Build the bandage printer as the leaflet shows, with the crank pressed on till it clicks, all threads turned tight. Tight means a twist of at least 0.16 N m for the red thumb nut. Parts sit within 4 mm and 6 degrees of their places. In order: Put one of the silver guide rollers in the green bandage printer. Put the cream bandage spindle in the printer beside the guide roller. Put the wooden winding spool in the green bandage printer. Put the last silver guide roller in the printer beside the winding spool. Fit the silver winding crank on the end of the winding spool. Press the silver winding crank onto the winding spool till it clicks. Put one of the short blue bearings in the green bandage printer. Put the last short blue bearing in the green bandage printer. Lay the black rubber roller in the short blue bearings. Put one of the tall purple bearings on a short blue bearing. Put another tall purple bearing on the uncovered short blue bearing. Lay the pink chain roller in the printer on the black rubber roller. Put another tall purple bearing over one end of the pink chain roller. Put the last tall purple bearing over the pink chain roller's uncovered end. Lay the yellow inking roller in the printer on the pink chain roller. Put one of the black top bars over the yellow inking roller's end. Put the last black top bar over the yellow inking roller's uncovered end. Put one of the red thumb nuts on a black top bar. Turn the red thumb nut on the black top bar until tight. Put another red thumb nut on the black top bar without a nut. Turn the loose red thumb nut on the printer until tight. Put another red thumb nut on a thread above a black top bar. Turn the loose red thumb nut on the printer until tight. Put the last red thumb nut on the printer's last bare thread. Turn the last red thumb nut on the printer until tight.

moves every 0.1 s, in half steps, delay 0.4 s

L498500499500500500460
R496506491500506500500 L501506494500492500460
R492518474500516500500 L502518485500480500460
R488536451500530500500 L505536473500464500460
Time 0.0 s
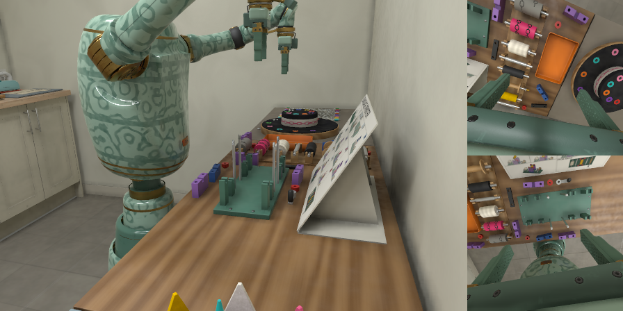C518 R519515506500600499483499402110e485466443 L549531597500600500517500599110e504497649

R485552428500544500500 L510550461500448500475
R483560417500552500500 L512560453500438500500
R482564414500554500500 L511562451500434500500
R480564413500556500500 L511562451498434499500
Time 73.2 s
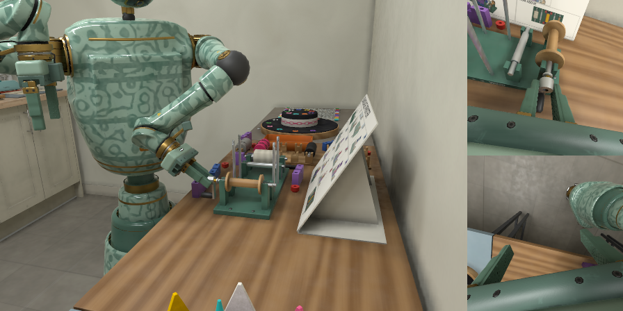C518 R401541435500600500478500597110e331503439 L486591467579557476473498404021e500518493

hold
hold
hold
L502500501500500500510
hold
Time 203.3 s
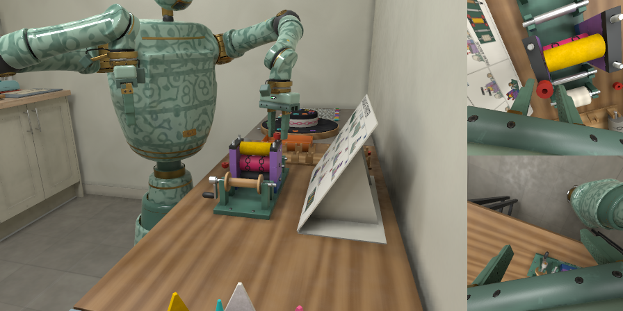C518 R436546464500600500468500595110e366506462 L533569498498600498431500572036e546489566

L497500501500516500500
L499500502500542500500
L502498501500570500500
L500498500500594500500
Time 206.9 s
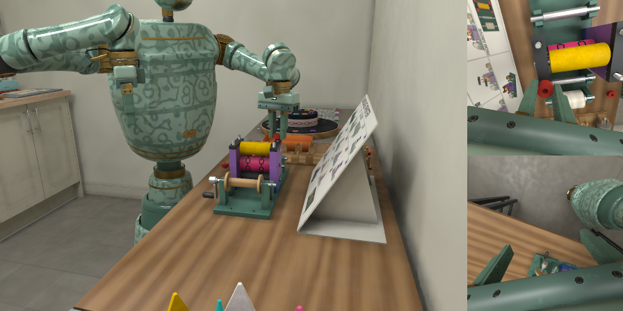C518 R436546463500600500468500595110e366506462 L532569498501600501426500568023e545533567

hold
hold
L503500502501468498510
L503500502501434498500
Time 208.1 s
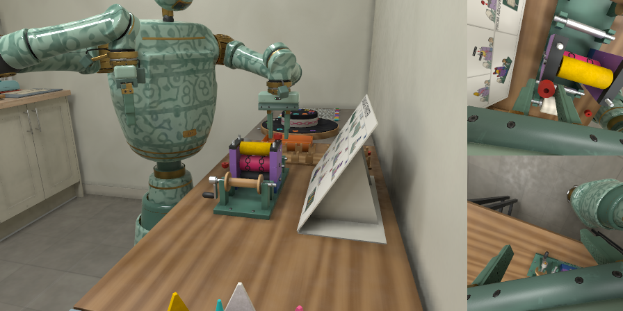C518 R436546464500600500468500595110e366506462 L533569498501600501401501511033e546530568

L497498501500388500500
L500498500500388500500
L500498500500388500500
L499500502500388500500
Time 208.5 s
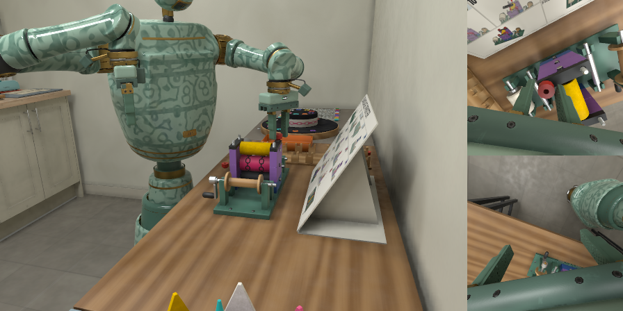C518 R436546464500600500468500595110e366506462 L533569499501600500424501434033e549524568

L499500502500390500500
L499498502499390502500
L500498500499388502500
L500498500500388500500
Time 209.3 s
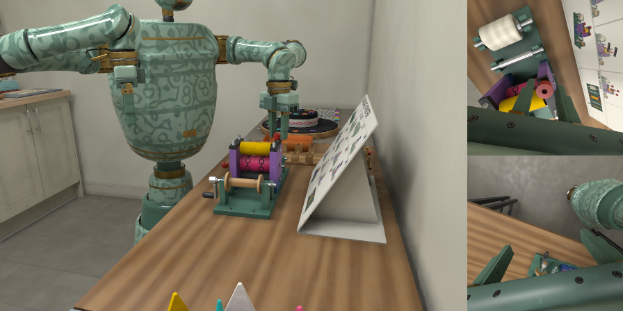C518 R436546464500600500468500595110e366506462 L533569498501600500565499424033e551512568

L497498501499388502500
L499498502499392502500
L501498503500404500500
L500500500500422500500
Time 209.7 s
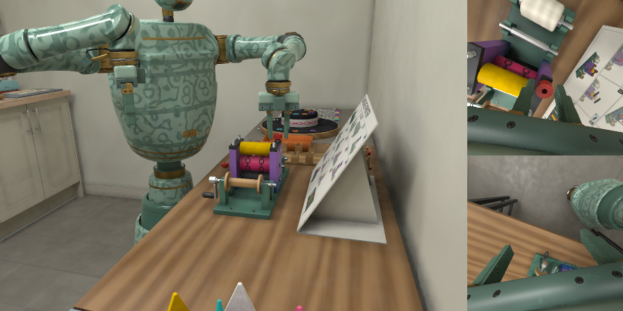C518 R436546464500600500468500595110e366506462 L533569499502600501600498506033e550506568

L498500499500454500500
L499498502
hold
hold
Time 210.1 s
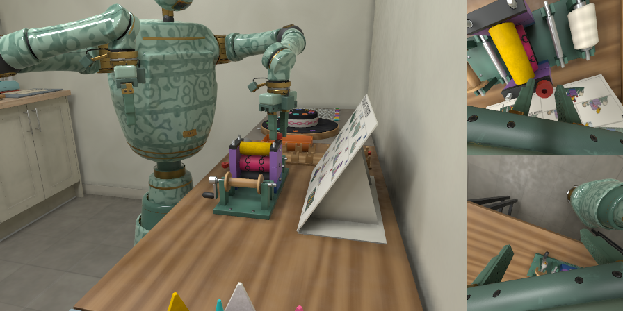C518 R436546464500600500468500595110e366506462 L533569499501600501569499573033e549500567

L500500500500506500487
L500500500500516500500
L500500500500546500500
L499498502500578500500
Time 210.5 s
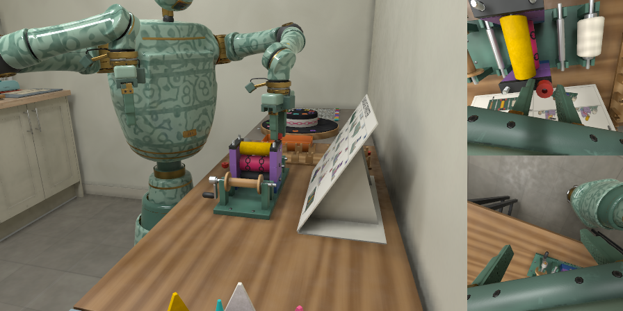C518 R436546464500600500468500595110e366506462 L533569499501600501559499581033e549499567

L499498502500602500500
L500498500500614500494
L502498501500618500500
L502498501500618500500
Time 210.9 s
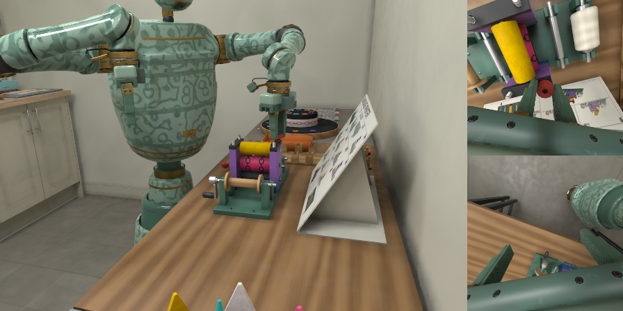C518 R436546464500600500468500595110e366506462 L533569498501600501576499565025e549500567

L502498501500618500500
L502498501500618500500
L502498501500618500500
L502498501500618500500
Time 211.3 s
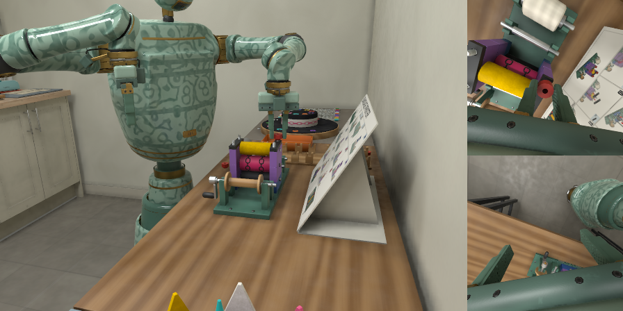C518 R436546464500600500468500595110e366506462 L533569498501600501599499487025e550507568

L502498501500618500500
L502498501500618500500
L502498501500620500500
L502498501498620499500
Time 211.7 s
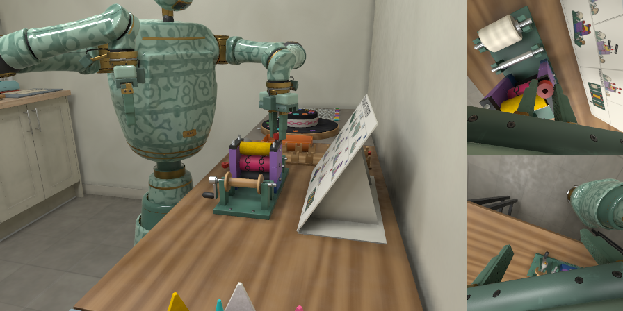C518 R436546464500600500468500595110e366506462 L533569498501600500553500415025e551513568

L502498501498618499500
L502498501500618500500
L502498501500618500500
L502498501498618499500
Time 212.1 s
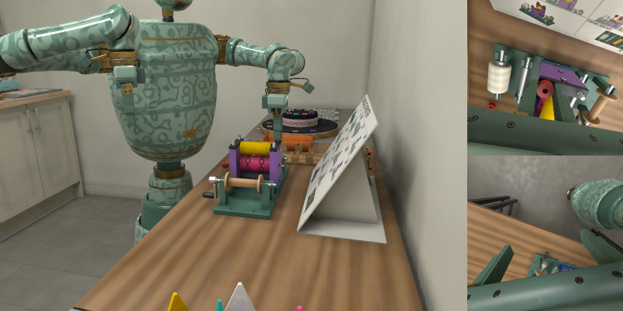C518 R436546464500600500468500595110e366506462 L533569498501600500468501405025e550520568

L503498502498618499500
L503498502500620500500e486532496
L503498502501618498500
L503498502498616499500
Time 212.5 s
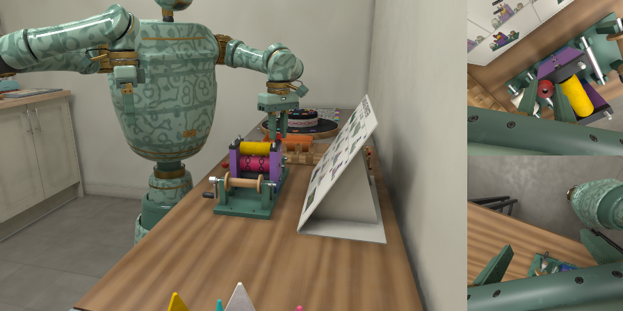C518 R436546464500600500468500595110e366506462 L532569498501600500407501464025e548525568

L503498502498604499500
L503498502501586498500
L503498502501550498500
hold
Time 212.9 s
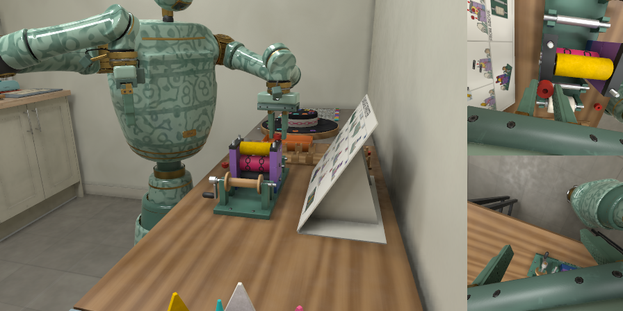C518 R436546463500600500468500595110e366506462 L532569498501600501408500539025e545532567

hold
hold
L503498502501468498510
L503498502501436498508
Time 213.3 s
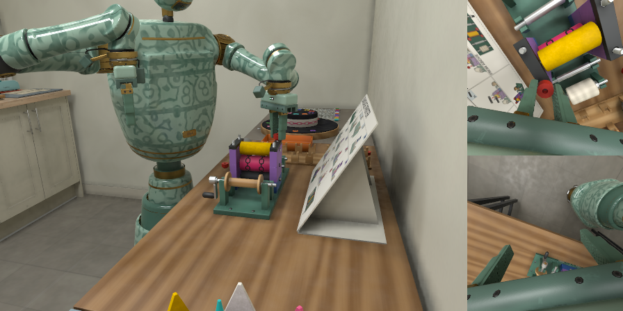C518 R436546463500600500468500595110e366506462 L532569498500600500447500585025e543536567

L503498502499410497500e511482505
L500498500498396499500
L498498499500390500500
L497498501499388502500
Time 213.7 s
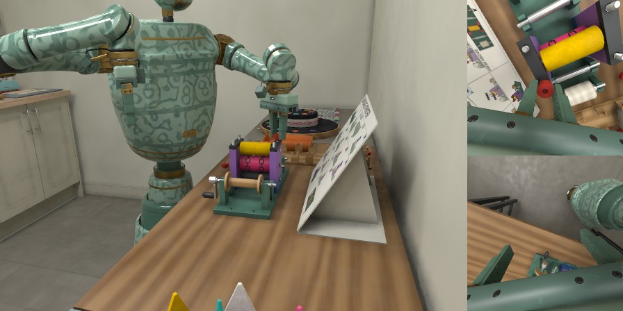C518 R436546464500600500468500595110e366506462 L533569499501600501435500576035e544535567

L497500501499388502500
L499500502500390500500
L500498500500390500500
L500498500500390500500
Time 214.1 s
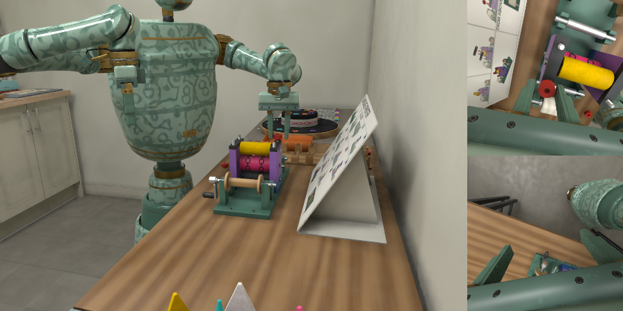C518 R436546464500600500468500595110e366506462 L533569498501600501401501510033e546530568

L499498502500388500500
L499498502500388500500e504480500
L499498502500390500500
L500500500500390500500
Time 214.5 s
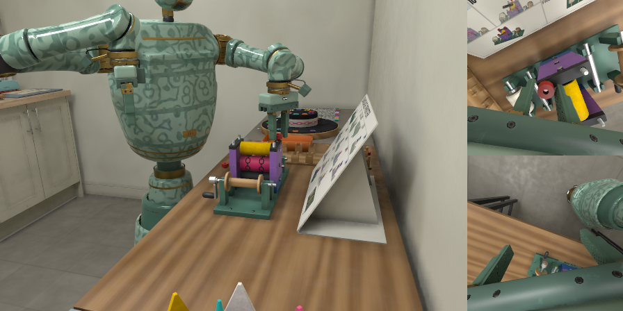C518 R436546464500600500468500595110e366506462 L533569498501600500425501434033e549524568

L500500500499388502500
L499498502499388502500
L499498502500390500500
L500498500500390500500
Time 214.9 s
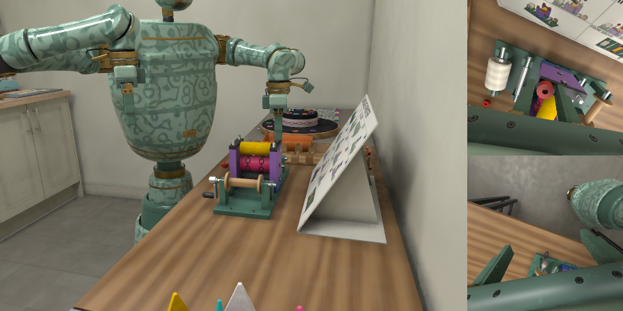C518 R436546464500600500468500595110e366506462 L533569498501600501498501400033e550519568

L500498500500390500500
L499498502500390500500
L499500502500388500500
L499500502500388500500
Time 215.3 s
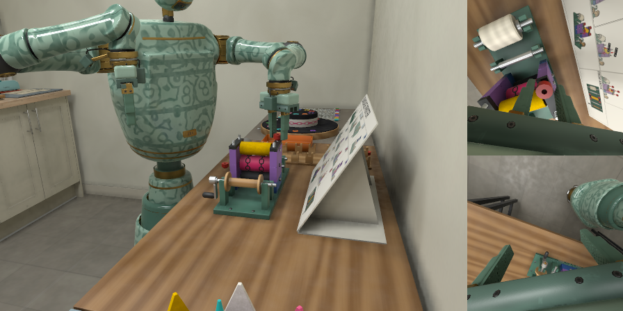C518 R436546464500600500468500595110e366506462 L533569498501600500572499431033e551513568

L500498500500390500500
L499498502500392500500
L499498502500404500500
L499498502500422500500
